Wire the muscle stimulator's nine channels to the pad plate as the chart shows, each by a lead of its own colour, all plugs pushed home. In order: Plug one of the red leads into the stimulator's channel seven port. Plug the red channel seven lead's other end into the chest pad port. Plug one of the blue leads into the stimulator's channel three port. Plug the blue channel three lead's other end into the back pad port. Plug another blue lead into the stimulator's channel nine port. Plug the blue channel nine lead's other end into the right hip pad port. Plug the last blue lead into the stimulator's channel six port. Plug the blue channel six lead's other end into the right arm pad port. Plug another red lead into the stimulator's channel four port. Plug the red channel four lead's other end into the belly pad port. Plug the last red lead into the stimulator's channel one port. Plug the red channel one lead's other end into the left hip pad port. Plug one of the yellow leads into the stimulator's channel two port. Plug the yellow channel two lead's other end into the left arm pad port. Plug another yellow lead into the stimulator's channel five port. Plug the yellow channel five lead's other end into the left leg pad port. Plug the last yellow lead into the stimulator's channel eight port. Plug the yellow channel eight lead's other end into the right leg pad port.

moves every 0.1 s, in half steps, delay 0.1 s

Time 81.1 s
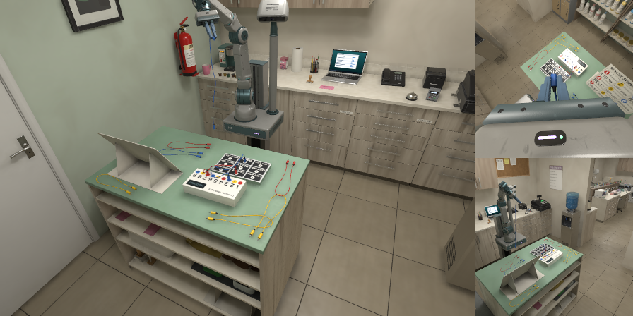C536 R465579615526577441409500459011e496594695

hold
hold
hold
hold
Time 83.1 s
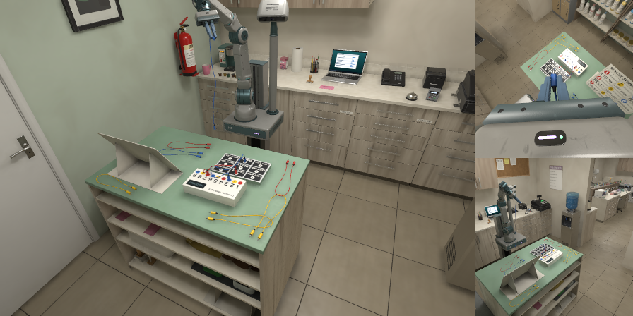C536 R465579615526577441409500459011e496594695

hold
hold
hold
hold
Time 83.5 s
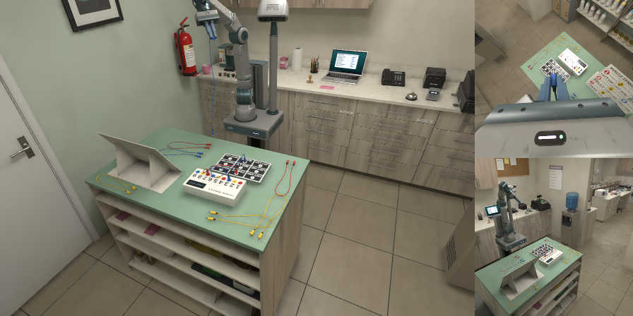C536 R465579615526577441409500459011e496594695

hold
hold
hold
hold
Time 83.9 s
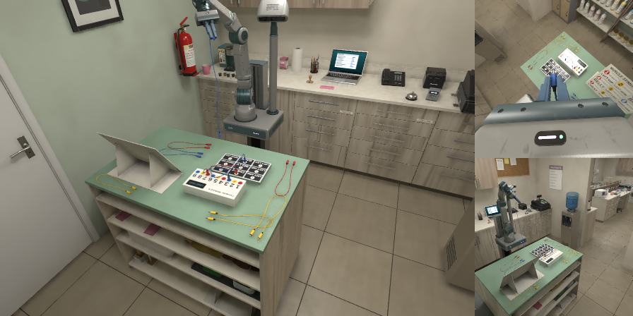C536 R465579615526577441409500459011e496594695

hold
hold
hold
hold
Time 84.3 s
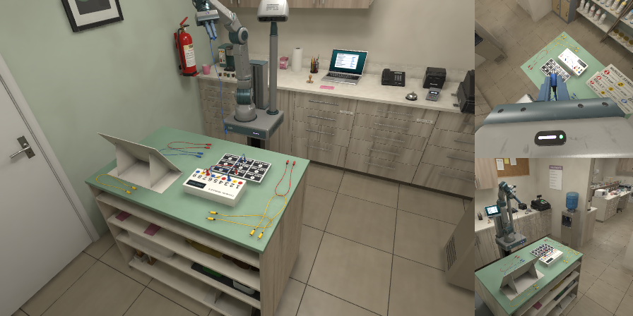C536 R465579615526577441409500459011e496594695

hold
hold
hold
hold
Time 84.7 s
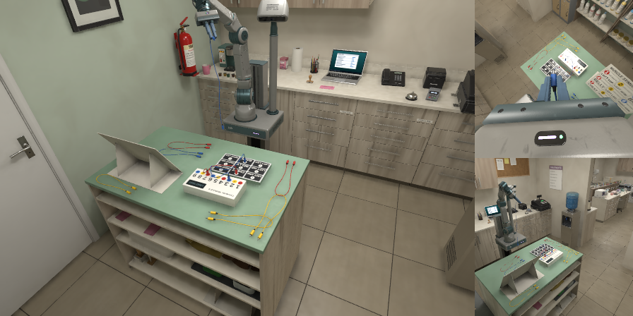C536 R465579615526577441409500459011e496594695

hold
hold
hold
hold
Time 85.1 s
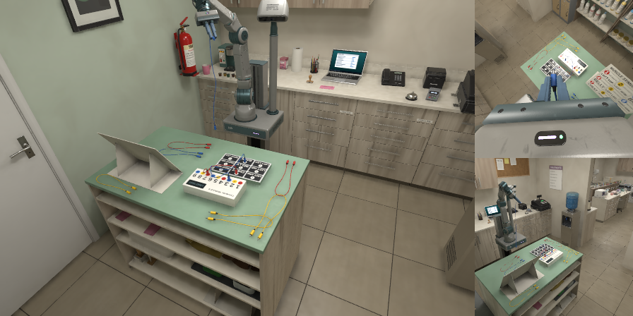C536 R465579615526577441409500459011e496594695

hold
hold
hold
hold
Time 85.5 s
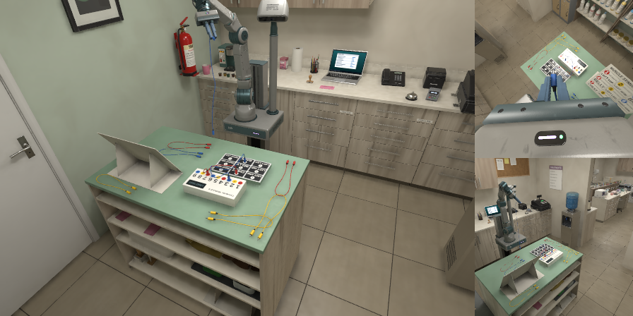C536 R465579615526577441409500459011e496594695

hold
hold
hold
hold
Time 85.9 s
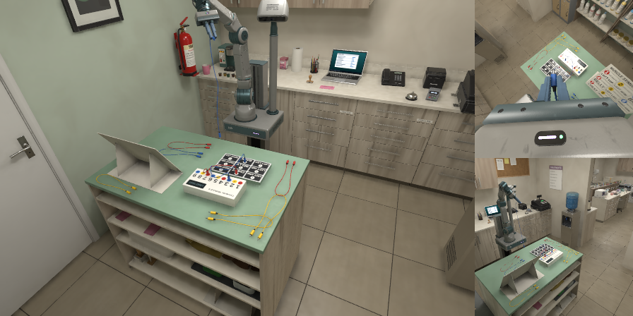C536 R465579615526577441409500459011e496594695

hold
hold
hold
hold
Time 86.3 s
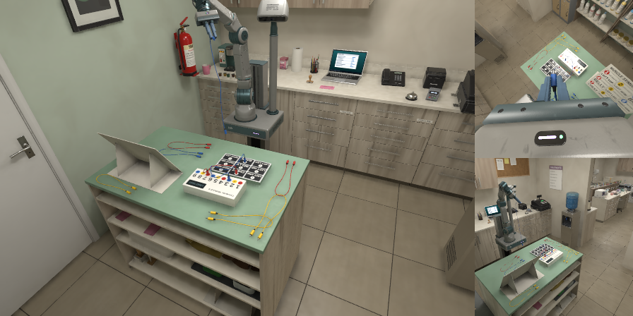C536 R465579615526577441409500459011e496594695

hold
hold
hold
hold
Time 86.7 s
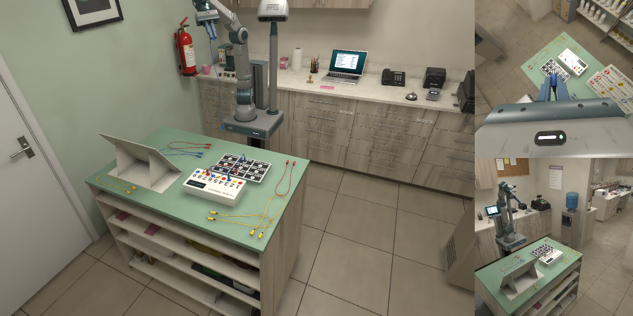C536 R465579615526577441409500459011e496594695

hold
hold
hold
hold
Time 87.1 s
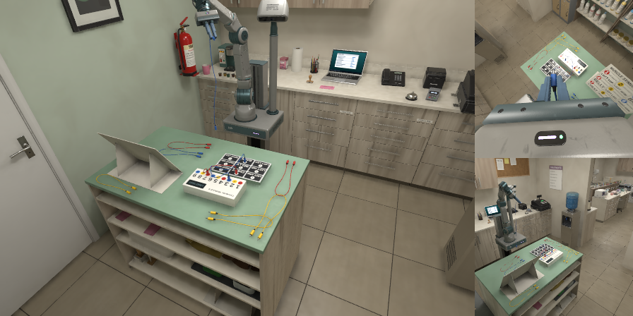C536 R465579615526577441409500459011e496594695

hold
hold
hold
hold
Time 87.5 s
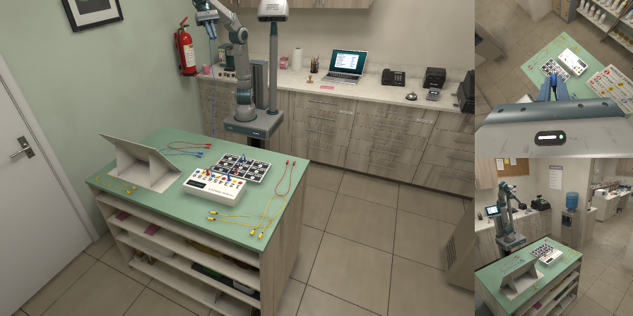C536 R465579615526577441409500459011e496594695

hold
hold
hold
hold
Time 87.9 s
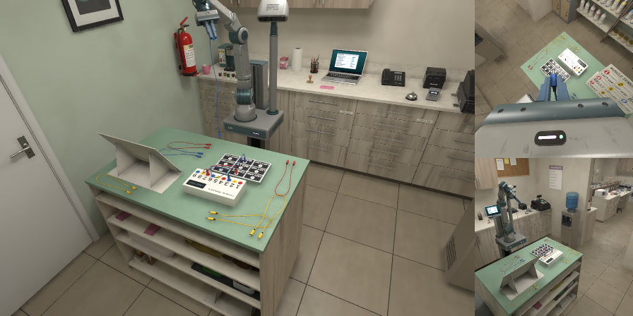C536 R465579615526577441409500459011e496594695

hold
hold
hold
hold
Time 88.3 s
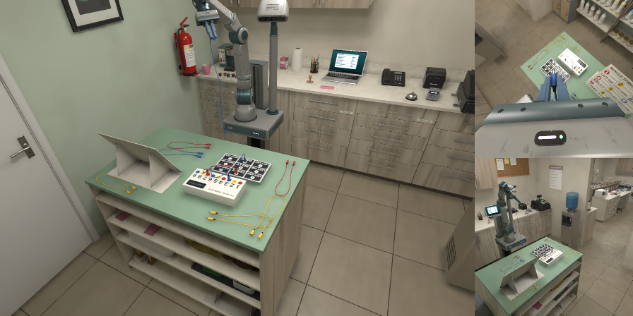C536 R465579615526577441409500459011e496594695

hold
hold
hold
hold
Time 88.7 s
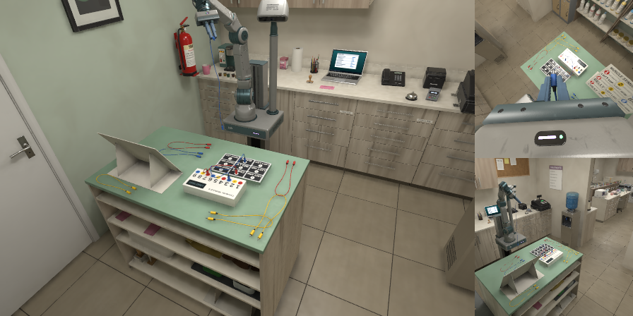C536 R465579615526577441409500459011e496594695

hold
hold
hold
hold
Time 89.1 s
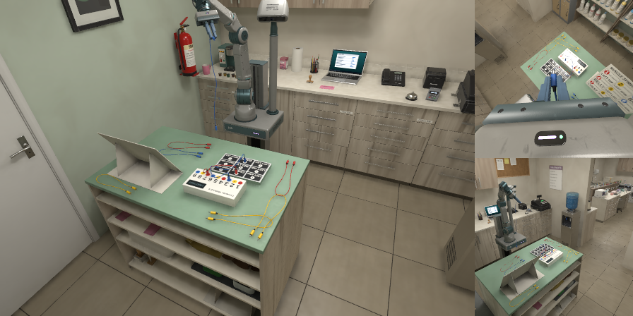C536 R465579615526577441409500459011e496594695

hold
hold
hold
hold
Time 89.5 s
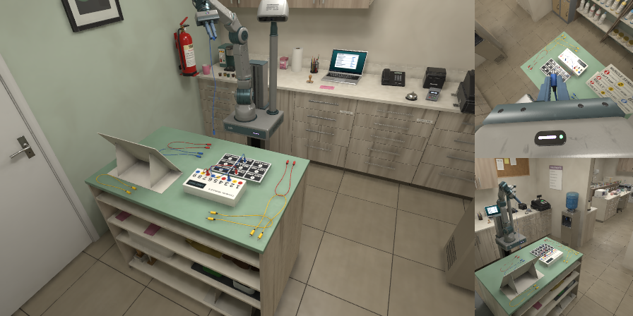C536 R465579615526577441409500459011e496594695

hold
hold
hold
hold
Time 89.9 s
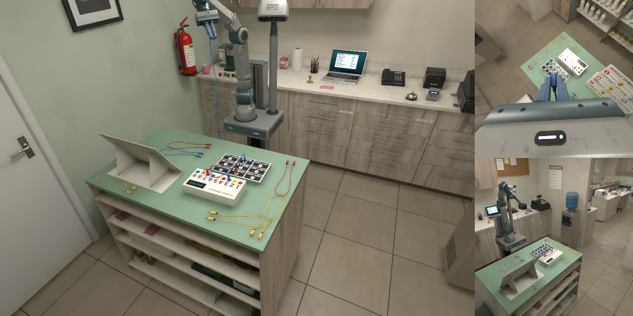C536 R465579615526577441409500459011e496594695

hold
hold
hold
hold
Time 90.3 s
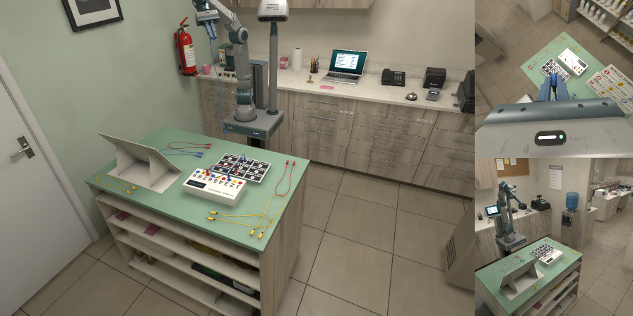C536 R465579615526577441409500459011e496594695

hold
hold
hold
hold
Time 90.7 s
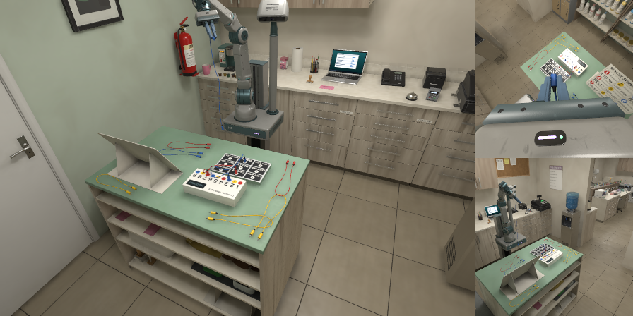C536 R465579615526577441409500459011e496594695

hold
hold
R500530500
R500564500
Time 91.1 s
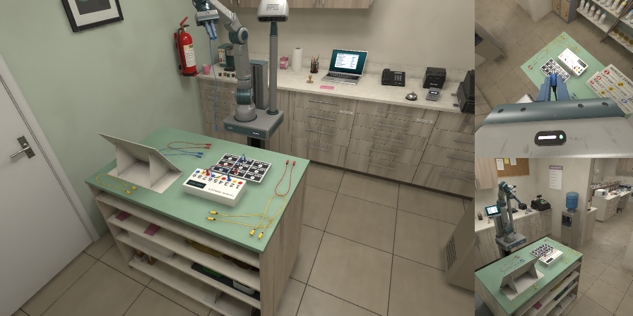C536 R465579615526577441409500459011e496594697

R499600502
R498620499e511510578
R491632481507496504500e503506542
R482630462513490506500
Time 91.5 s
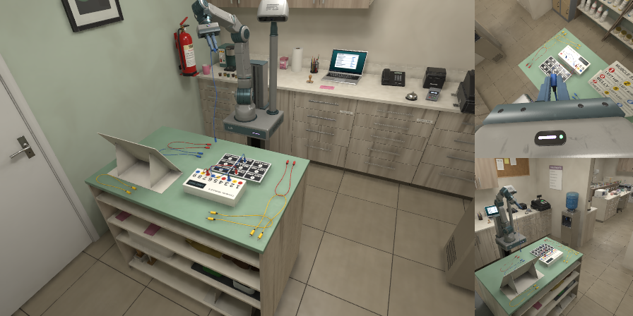C536 R465600615526577441409500459011e498596710

R472622438520486510500
R465614424523482513500
R464608421524480517500
R463606423524476517500
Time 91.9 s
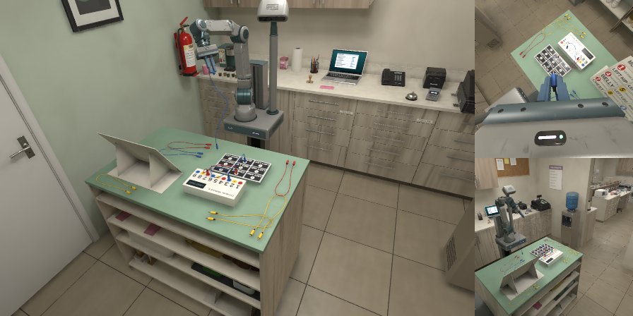C536 R459624603526586456414500449011e496594693

R469598431524468519500
R472588438525460522500
R473582442524454525500
R474582443523452527500
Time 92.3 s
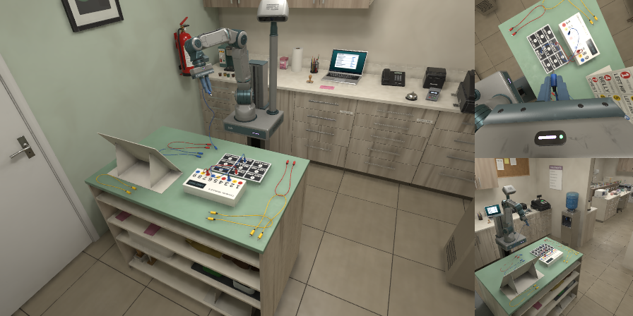C536 R452643589522595478428500430011e492597670

R474584443519452528500
R473584442517454530500
R471584442514454531500
R471582442514454533500
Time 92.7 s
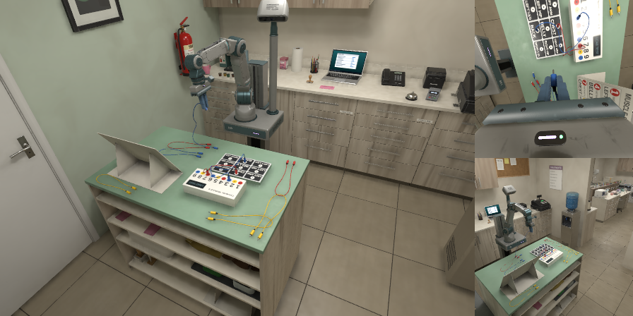C536 R446660578507600496455500411011e491603652

R471582440509452534500
R471582440507452535500
R469584439502452536500
R470582438500452535500
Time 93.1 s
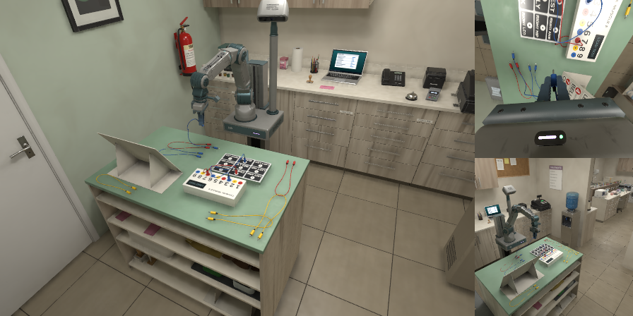C536 R440677566484599503487500401011e492609640

R471580440499452535500
R472578444494454536500
R475586449490454535500
R479592457488452534500
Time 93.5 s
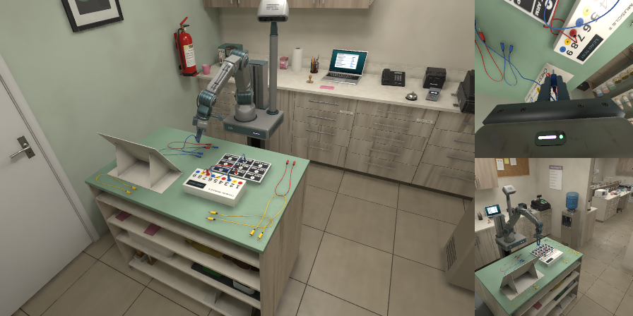C536 R434694555462592493520500402011e495614633

R482598468486452534500
R488598478485454531500
R493584488485464523500
R498566493488476513500
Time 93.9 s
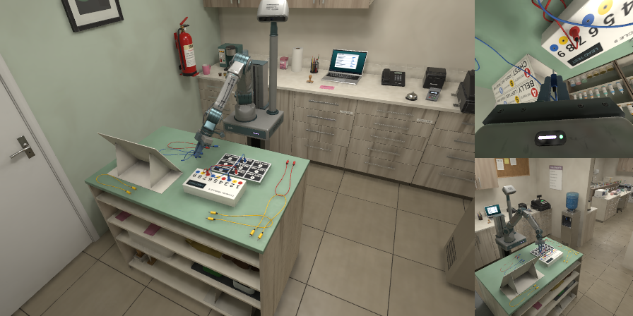C536 R431713548448581471550501413011e501619628

R499556498492488506500
R498550499
R500534500
R498514499500500500500
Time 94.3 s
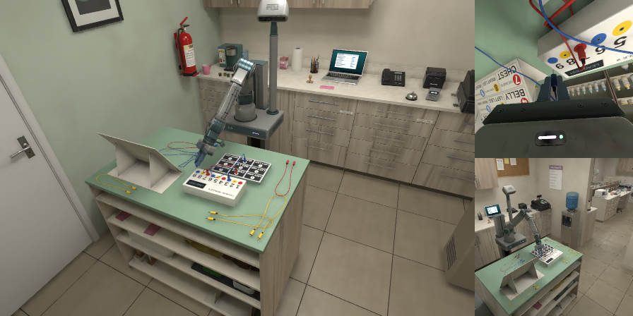C536 R431725548448577464557500418011e504624623

hold
hold
hold
hold
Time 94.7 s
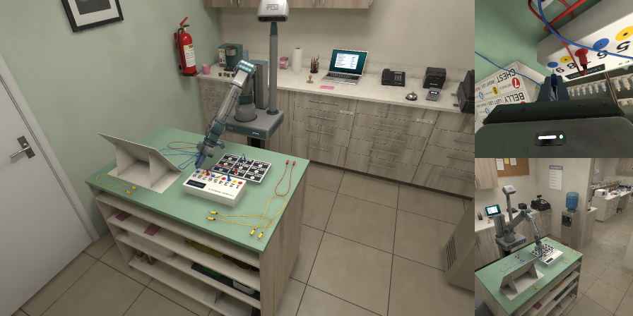C536 R430725548448577464557500418011e503624623

hold
hold
hold
hold
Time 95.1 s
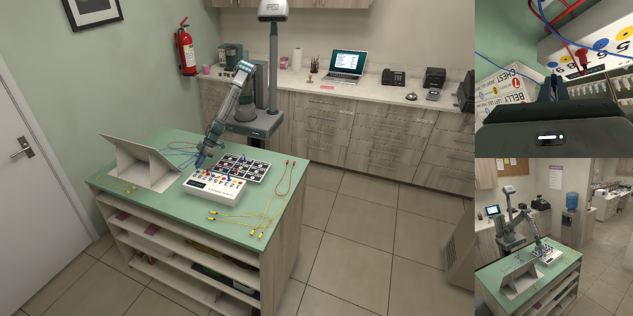C536 R430725548448577464557500418011e503624623

hold
hold
hold
hold
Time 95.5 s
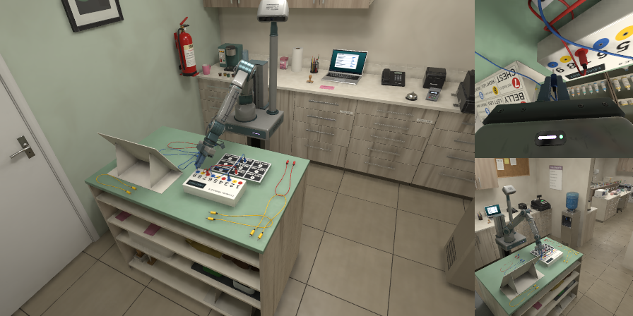C536 R430725548448577464557500418011e503624623

hold
hold
hold
hold
R502508501499500502500
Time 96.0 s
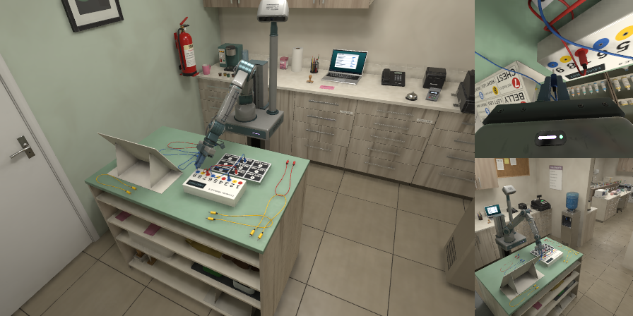C536 R430725548448577464557500418011e503624623

R502516501499500504500
R502518501
R502514501
R499514502
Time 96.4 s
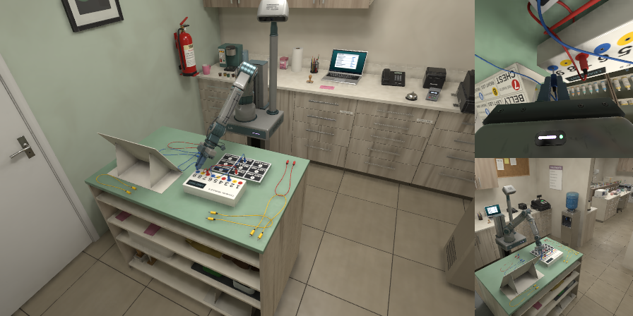C536 R431728548446576463557500418011e506626621

R499516502
R500520500502500501500
R500526500
R500526500
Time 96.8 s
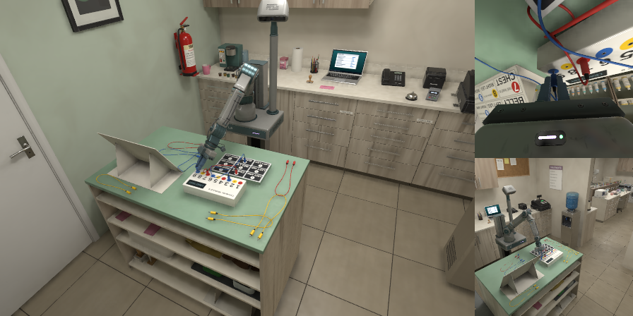C536 R431730548446576463557501418011e507628619

R500526500
R500518500
R500506500
R500502500
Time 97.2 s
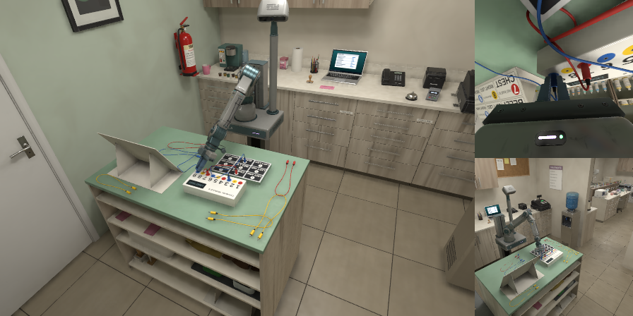C536 R431732548445575463556501417011e508629618

R500496500
hold
hold
R501496502500500500510
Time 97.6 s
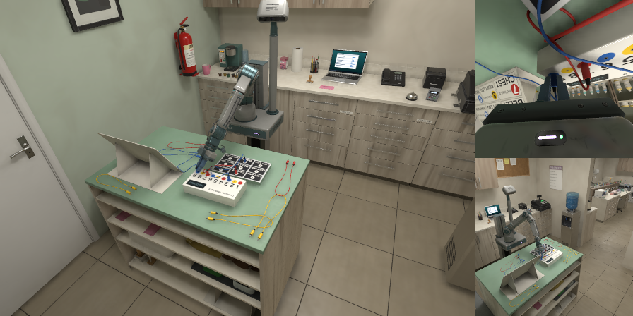C536 R430732548446576464556501417011e506629619

hold
hold
R500500500
R502496501
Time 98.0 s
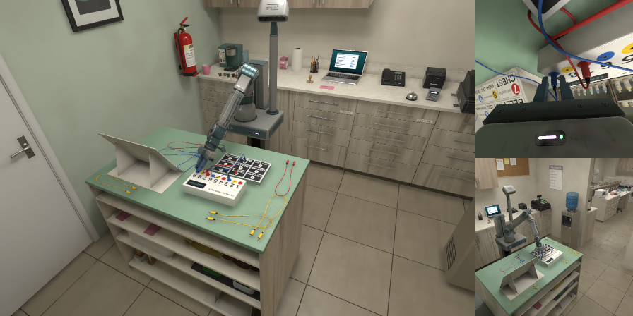C536 R431731548446576464556501417021e507628619

R514472510
R529442521501500498500
R545412531505502489500
R549400541514504479500
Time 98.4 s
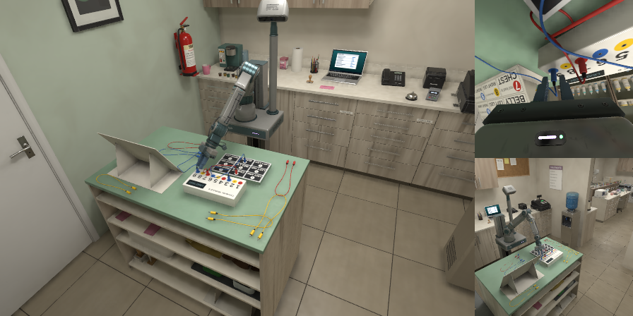C536 R435724550447577464557501418021e507620627

R548394551524506467500
R544402564529508456500
R530428587532508451500
R513460610533508449503
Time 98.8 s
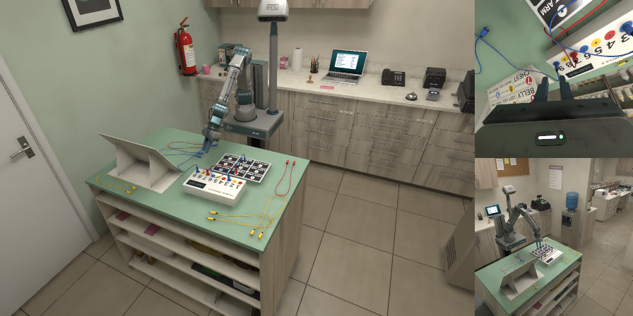C536 R444704561466592479553500415021e494606646

R498490626531506448500
R491510635531508448500
R488530632530508446500
R488548623530508446500
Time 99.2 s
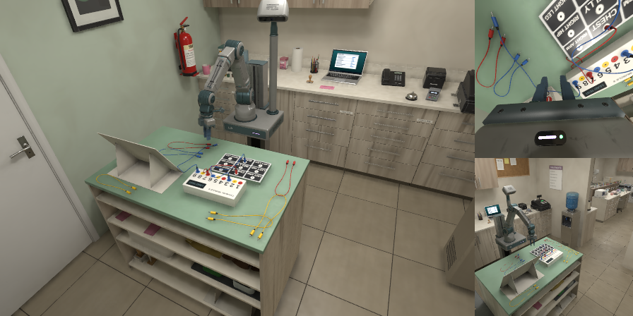C536 R444702586498600500549501413024e485603653

R488564615530508446500
R490574611529508448500
R490580601527508447500
R491582593525506449500e415564447
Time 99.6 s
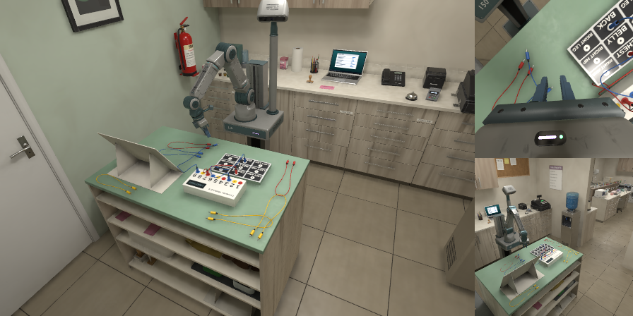C536 R443715609534592517544500410024e471610648

R491590585524506451500e407578445
R490594578523506456500
R492586564519506464500
R493568546512504470500
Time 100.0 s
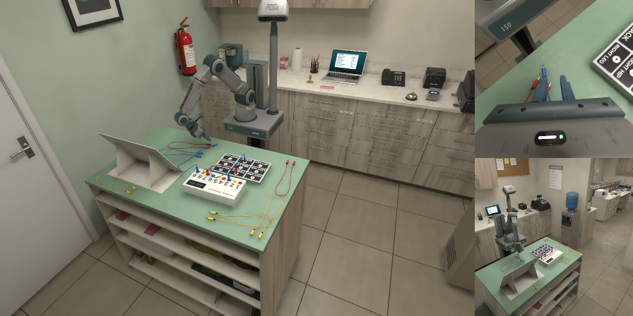C536 R441733626563573528540500408024e452626639

R499538525507502483500
hold
hold
R500500500
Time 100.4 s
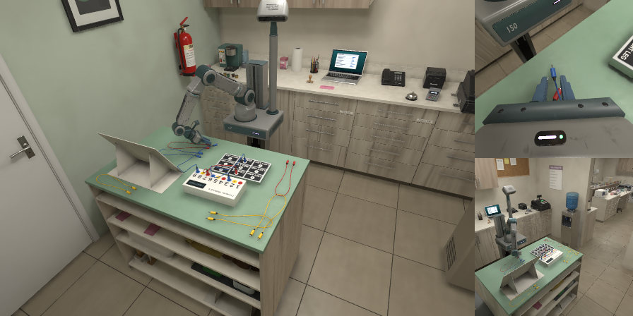C536 R441740630571564529539500408024e447632637

hold
hold
R516510509500494500500
R533522516500486500497
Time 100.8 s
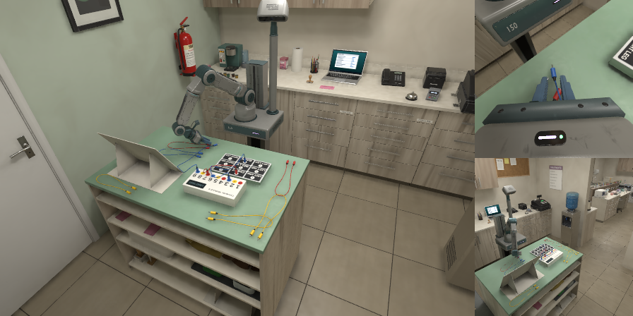C536 R441740630570565530539500408024e447632637

R541528518500484500500
R531528515500486500500
R518528511
R509528505
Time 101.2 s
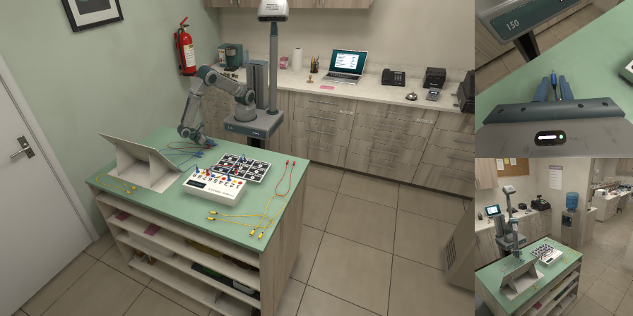C536 R448745634567564536548500412021e449633634

R502518501
hold
R500506500500500500478
hold
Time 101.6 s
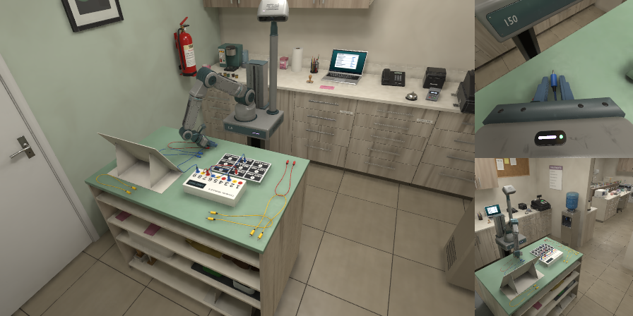C536 R448748634568564537548500412021e448634634

R500506500499500502500
hold
hold
hold
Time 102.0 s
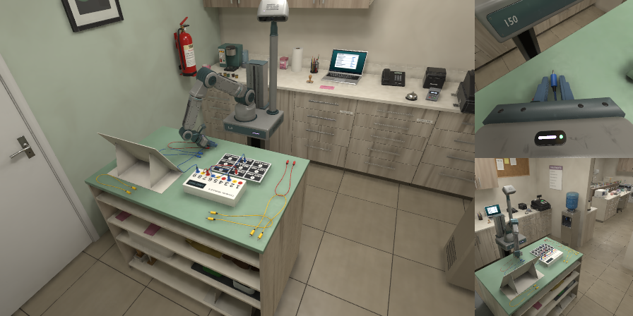C536 R448748634568564537548500412011e448634634

hold
hold
hold
hold
R503470488
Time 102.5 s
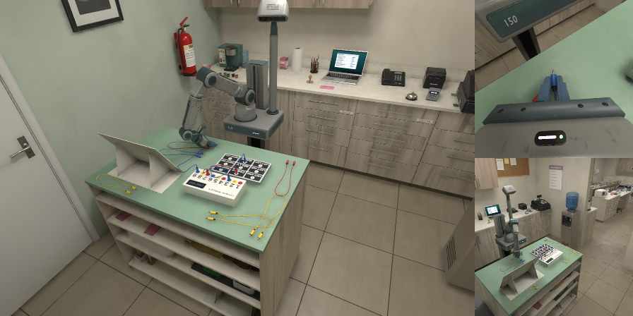C536 R448748634567564537548500412011e449634634

R508434477499500504500
R514408466498502514500
R517406463498504529500
R517402453498508543500
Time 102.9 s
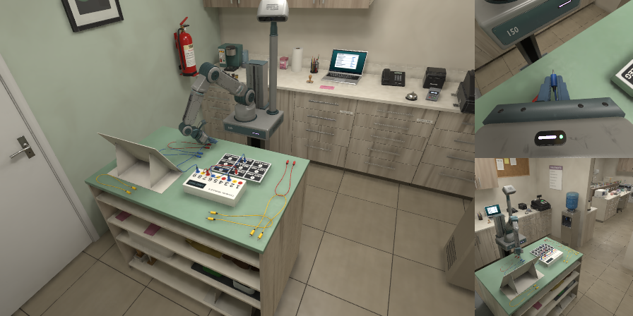C536 R450735629563569536547502412011e459622639

R520398445496510551500
R523398442495510555500
R522404438493512556500
R524418428491514556500
